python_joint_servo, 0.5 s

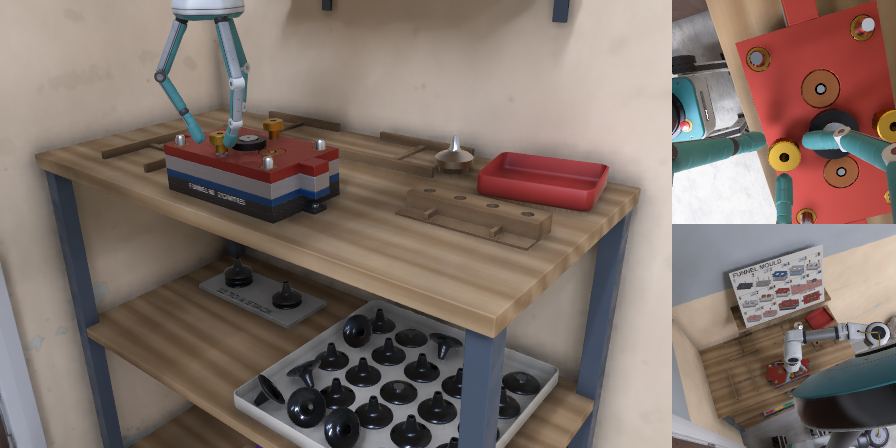R joints 116 26 -105 107 -75 79 -64, 446 8 94, -1 1 -100, 78 -62 -1, 37, tips 0 -25 199, 21 13 200, -22 13 199. Torso joints 250. Base. Camera 12 -693 311, 62 68 -39, 74 -68 -2
arm.servo_j([2.028, 0.449, -1.828, 1.868, -1.316, 1.381, -1.112])
arm.gripper.move(0.037)
arm.move_thumb(0.000, -0.025, 0.199)
arm.move_index(0.021, 0.013, 0.200)
arm.move_middle(-0.022, 0.013, 0.199)
torso.move(0.250)
base.move(0.000, 0.000, 0.000)

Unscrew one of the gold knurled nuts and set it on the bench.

arm.servo_j([2.115, 0.431, -1.936, 1.878, -1.259, 1.289, 0.073])
arm.move_index(0.021, 0.013, 0.199)
arm.move_middle(-0.021, 0.012, 0.199)
torso.move(0.251)
